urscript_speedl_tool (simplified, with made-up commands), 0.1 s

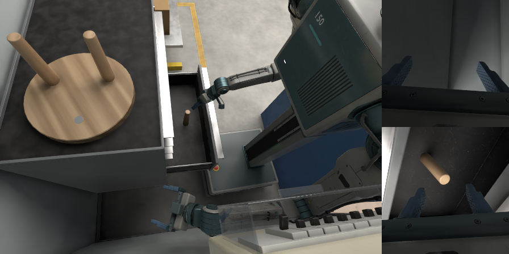R 139 986 562, -46 88 -9, -70 -42 -58, 69. L -33 768 23, -77 59 22, -28 0 -96, 110. Camera 1251, 9 91 40, 100 -10 0

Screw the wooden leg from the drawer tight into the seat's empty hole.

right: speedl(in_tool([-0.051, 0.042, 0.132, 0.76, 0.33, -0.20]), a=5)
right: rq_move(96)
left: speedl(in_tool([0.000, 0.000, 0.000, 0.00, 0.00, 0.00]), a=5)
left: rq_move(0)
